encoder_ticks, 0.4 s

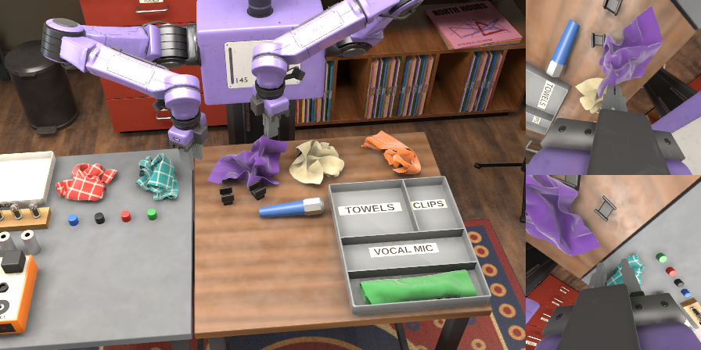R joints 138 58 55 129 -36 -98 33, 367 -197 110, 0 0 -100, 85 -52 0, 30. L joints 144 17 64 115 -18 -82 33, 330 2 152, 0 0 -100, -91 -41 0, 1. Torso joints 617. Base. Camera 1461 -80 1177, -69 4 -72, 8 100 -2
3621,2705,2671,3519,1636,935,2423,30,3691,2245,2779,3358,1838,1118,2428,1,617,0,0,2048

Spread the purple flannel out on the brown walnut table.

3581,2701,2701,3550,1606,950,2266,27,3691,2245,2779,3357,1838,1118,2428,2,617,0,0,2048
